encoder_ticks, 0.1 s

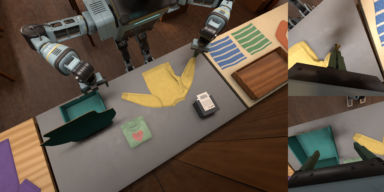R joints 22 103 14 118 104 -90 30, 391 -446 196, 0 0 -100, 0 100 0, 110. L joints 120 56 -87 121 91 -92 19, 441 246 128, 1 0 -100, 71 70 0, 3. Torso joints 372. Base. Camera 783 -379 956, -28 18 -94, 49 87 2
2295,3216,2212,3387,3232,1028,2391,110,3408,2685,1053,3421,3083,1001,2267,3,372,0,0,2048

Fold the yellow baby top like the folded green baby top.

2296,3216,2212,3387,3232,1027,2391,110,3385,2715,1044,3426,3058,1019,2232,0,372,0,0,2048
